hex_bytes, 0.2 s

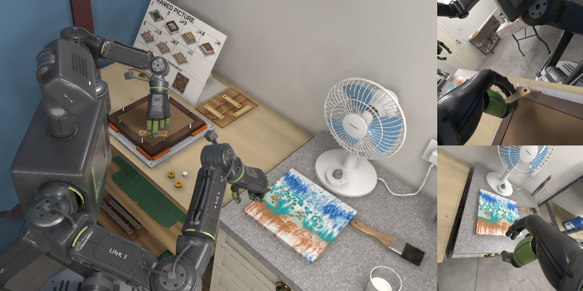R 155 964 792, 0 100 0, 94 0 34, 33, tips 15 23 124, 23 71 125, 6 71 125, -10 40 66, -21 39 60. L -134 1104 1172, 0 99 -13, -4 13 99, 14, tips 15 -32 124, 24 -60 126, 7 -61 125, -10 -43 56, -22 -42 50. Base. Camera 1191, 6 70 71, 100 -8 0

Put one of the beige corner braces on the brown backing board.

800800800800800800A618008008008008008008008008008008008008008008008167F08327FB7FB822FFF800800800800800800800800800800800800800800800800800800
